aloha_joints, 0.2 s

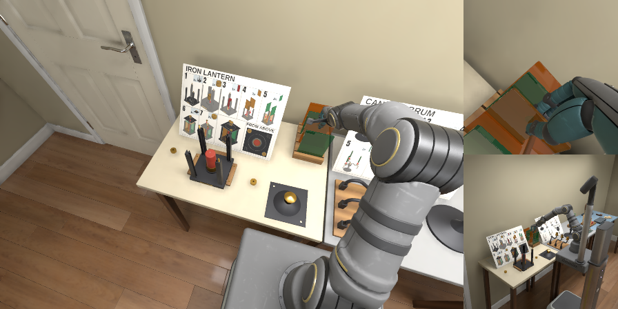R joints 8 33 9 99 -37 7 34, 610 7 155, 10 0 -99, 99 -2 10, 0, tips 13 34 104, 21 44 106, 5 44 104. Torso joints 568. Base. Head 16 56. Camera 9 178 748, 54 15 -83, 28 -96 0
[0.142, 0.575, 0.162, 1.725, -0.641, 0.118, 0.588, 0.00, 0.013, 0.034, 0.104, 0.021, 0.044, 0.106, 0.005, 0.044, 0.104, 0.568, 0.000, 0.000, 0.000, 0.280, 0.978]

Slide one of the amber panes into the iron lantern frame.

[0.258, 0.514, 0.304, 1.706, -0.596, 0.221, 0.505, 0.00, 0.018, 0.068, 0.084, 0.015, 0.027, 0.097, 0.004, 0.031, 0.097, 0.568, 0.000, 0.000, 0.000, 0.279, 0.978]
